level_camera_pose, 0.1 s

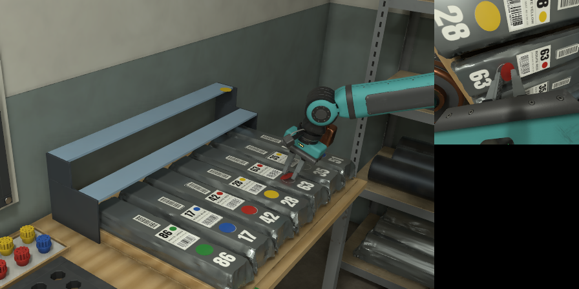R 244 687 1282, -23 96 16, -79 -28 55, 20. Camera 782, 2 43 90, 100 -5 0
R561672570477596516421472555020

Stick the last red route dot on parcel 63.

R562674570497600502418496557020
